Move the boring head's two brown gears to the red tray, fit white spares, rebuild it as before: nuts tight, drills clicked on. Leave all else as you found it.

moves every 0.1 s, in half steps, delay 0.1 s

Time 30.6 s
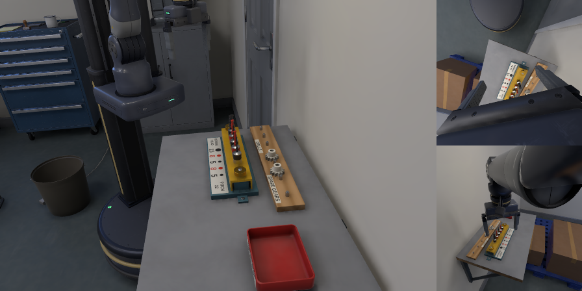C530 R477554480500600500574500567110e423474541

hold
B501498501
B503492504
R498500499 B507485507
R497500497 B510477511
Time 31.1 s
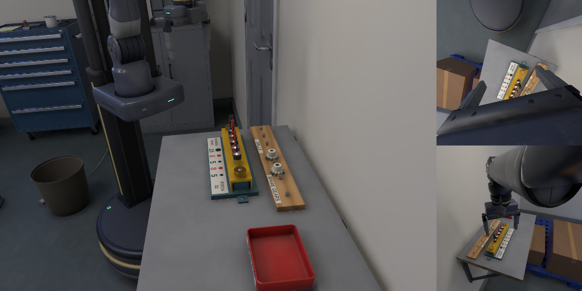C530 R477554478500600500573500568110e422474538

B514470515
B517463518
B520457521
B522452523
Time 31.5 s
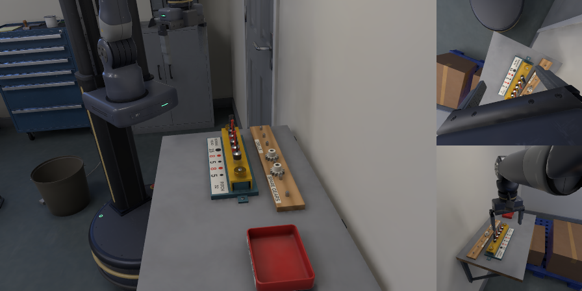C530 R475554466500600500570500572110e417474524

B524446526
B526443527
B528440530
B529439530
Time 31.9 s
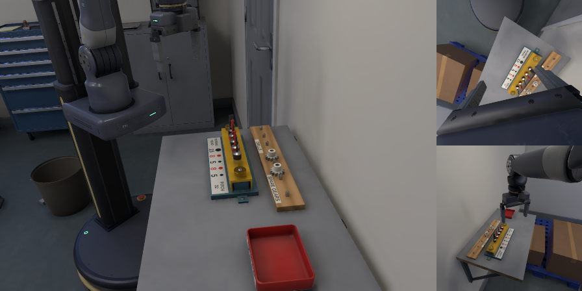C530 R473554447500600500564500577110e410474500

B530437531
B529437531
B530435532
B529438531
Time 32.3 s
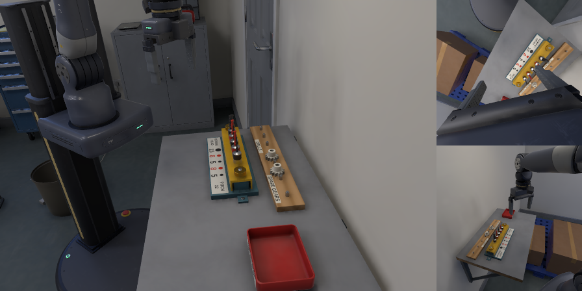C530 R472554427500600500556500583110e405474473

B528440530
B526443528
B525447526
B522452523
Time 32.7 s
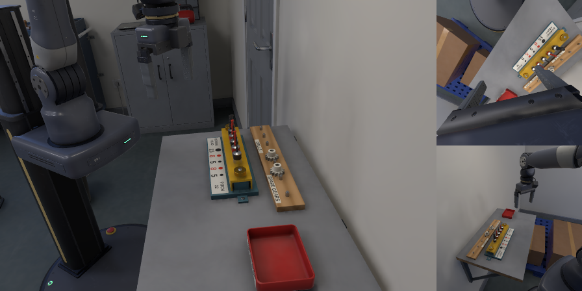C530 R474554408501600500549500587110e403474449

B520457521
B516463518
B513470514
B510478511
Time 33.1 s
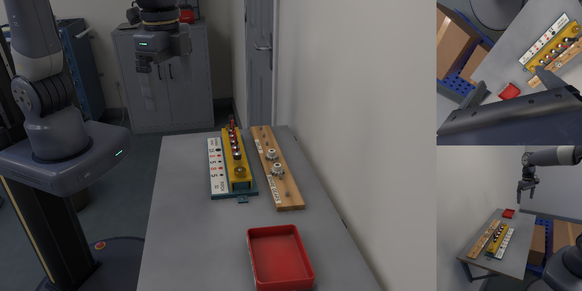C530 R475554395500600500544500590110e402474432

B507485508
B504492504
hold
hold
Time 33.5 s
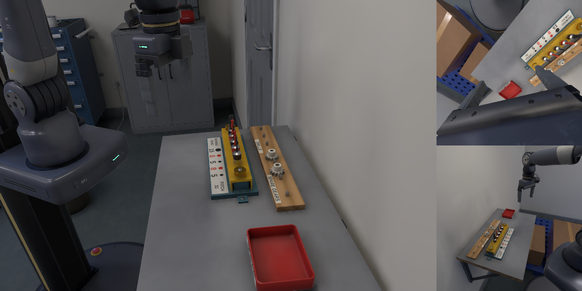C530 R476554392500600500542500591110e403474428

hold
hold
R501502502500502500460
R515516515500516500460
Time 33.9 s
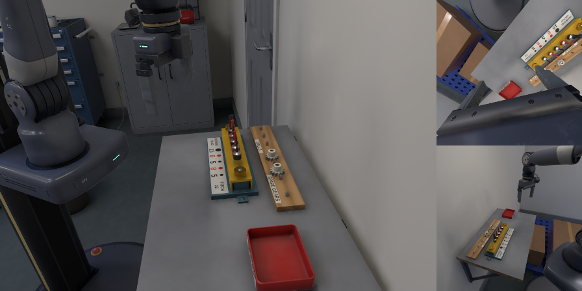C530 R476555393500600500543500590106e403474428

R531532530500534500460
R549548547500550500460
R561558557500562500460
R563562562500566500460
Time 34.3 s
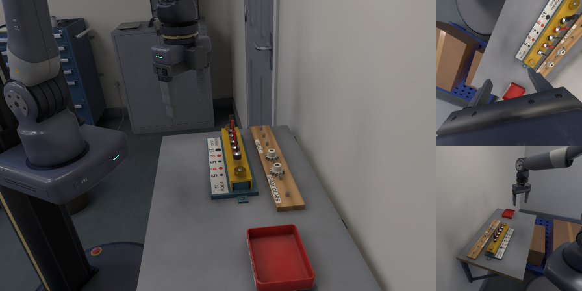C530 R486564402500600500572500570070e412477428

R563562562500566500466
R563562562500566500500
R562560559501566498500
R550552550501556498500
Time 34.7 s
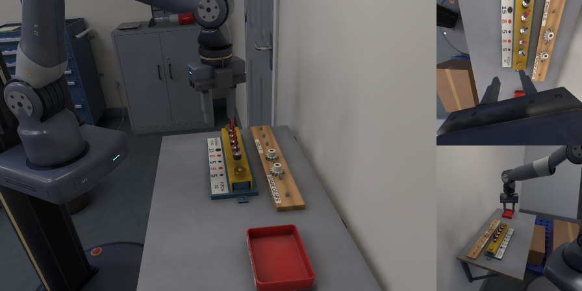C530 R501578416499600500596501527036e426483430

R536536535501540498500
R520520518501522498500
R505504505501508498500
R498498499
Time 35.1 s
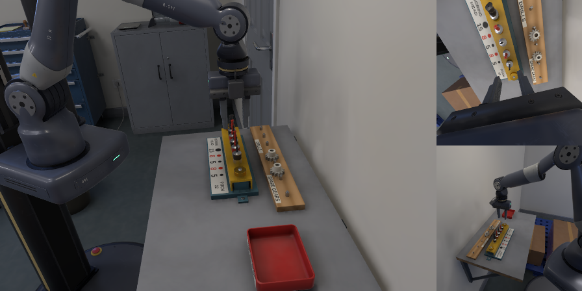C530 R506583421500600500600500508036e432486431

hold
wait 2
R496498499
R494496498
hold
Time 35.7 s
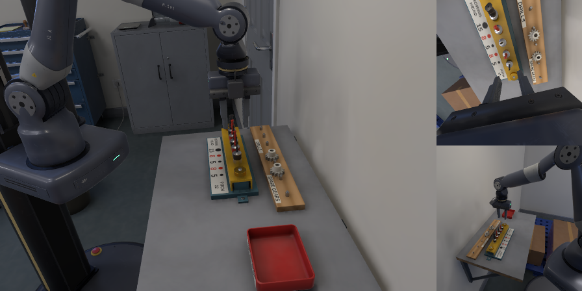C530 R506583421500600500600500508036e431486431

hold
hold
R501528502
R504558507
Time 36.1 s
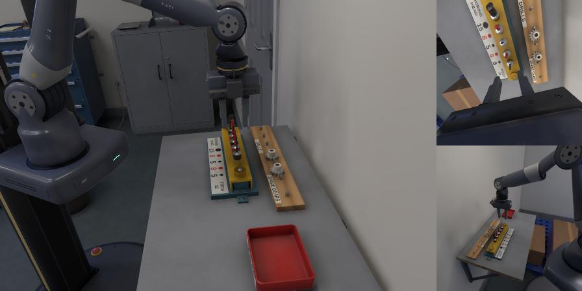C530 R506585421500600500600500508036e432486431

R503586505
R499596502
R496586499500500500500
R496560499
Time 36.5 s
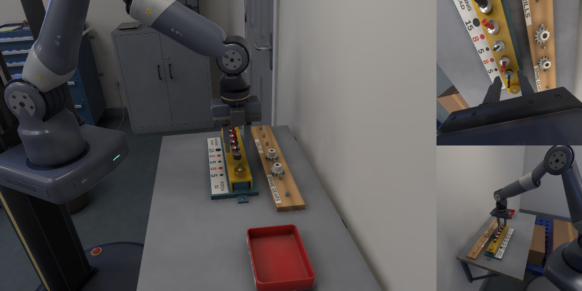C530 R506604422500600500600500508036e441493430

R498530499
R498508499
hold
hold
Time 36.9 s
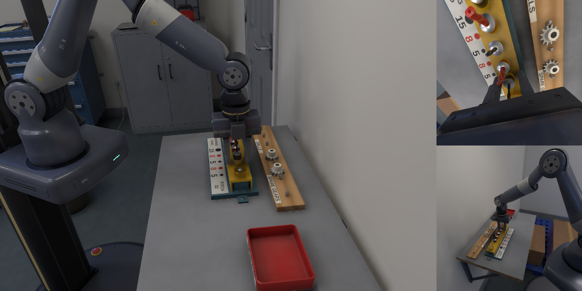C530 R506609422500600500600500508036e443494430

R498496499500500500463
hold
hold
hold
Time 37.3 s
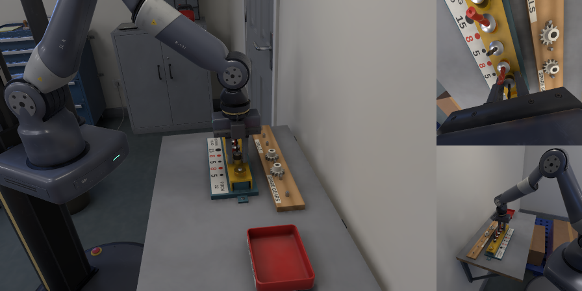C530 R506608422500600500600500508021e443494430

hold
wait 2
R498486499
R498472499
R496452499
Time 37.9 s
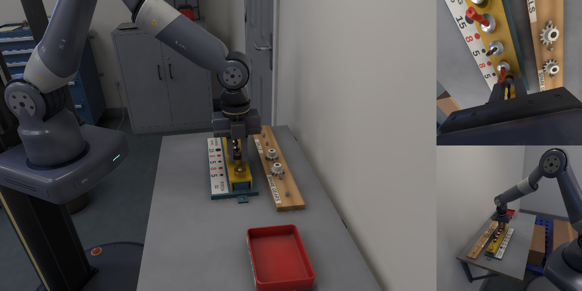C530 R506608422500600500600500508020e442493430

R491446495
R475464485
R456484473
R438512462
